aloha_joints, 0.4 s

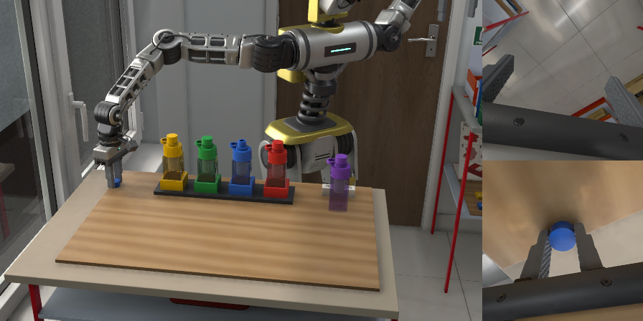R joints 80 125 -115 71 -72 61 -98, 11 -706 25, 0 0 -100, 63 -78 0, 28. L joints 9 138 25 103 -33 105 -151, 277 294 455, 0 0 -100, 0 100 0, 110. Torso joints 475. Base. Camera 1627 -1169 847, -80 43 -42, 48 88 0
[0.164, 2.404, 0.444, 1.806, -0.579, 1.824, -2.640, 1.00, 1.400, 2.177, -2.004, 1.245, -1.262, 1.070, -1.711, 0.26, 0.475, 0.000, 0.000, 0.000]

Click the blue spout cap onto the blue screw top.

[0.164, 2.403, 0.444, 1.807, -0.579, 1.823, -2.639, 1.00, 1.308, 2.235, -1.833, 1.301, -1.267, 1.173, -1.695, 0.17, 0.476, 0.000, 0.000, 0.000]
